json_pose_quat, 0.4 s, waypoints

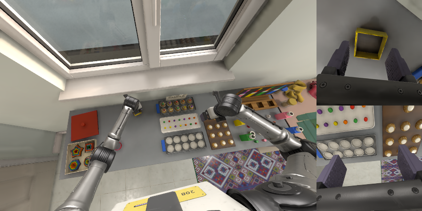R 320 -340 236, 0 0 -100, 0 -100 0, 94. L 515 101 50, 10 3 -99, 28 -96 0, 67. Head -12 69. Camera 215 -11 839, 36 -7 -93, -20 -98 0
{"right": {"position": [0.320, -0.340, 0.236], "rotation": [0.001, 1.000, 0.000, 0.000], "gripper": 0.094}, "left": {"position": [0.515, 0.101, 0.050], "rotation": [0.008, -0.989, -0.139, -0.049], "gripper": 0.067}, "head": [-0.202, 1.200]}

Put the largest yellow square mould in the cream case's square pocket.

{"right": {"rotation": [0.000, 1.000, 0.000, 0.000]}, "left": {"position": [0.515, 0.102, 0.031], "rotation": [0.007, -0.989, -0.138, -0.050]}, "head": [-0.204, 1.200]}
